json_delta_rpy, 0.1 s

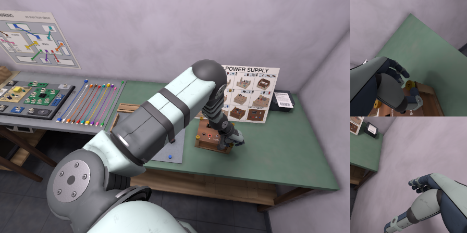R 332 -454 549, 0 0 -100, 100 0 0, 81, tips 13 -10 103, 18 89 104, 3 90 105, -11 90 102. L 546 110 85, -2 0 -100, -72 70 1, 15, tips 14 -20 91, 14 -59 92, 5 -37 62, -8 -34 55. Base. Head 43 52. Camera 109 50 763, 45 42 -79, 69 -73 0

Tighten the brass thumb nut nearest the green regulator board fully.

{"left": {"position": {"x": 1.2, "y": 2.3, "z": -0.7}, "rotation": {"roll": -0.3, "pitch": -0.3, "yaw": 2.5}}}
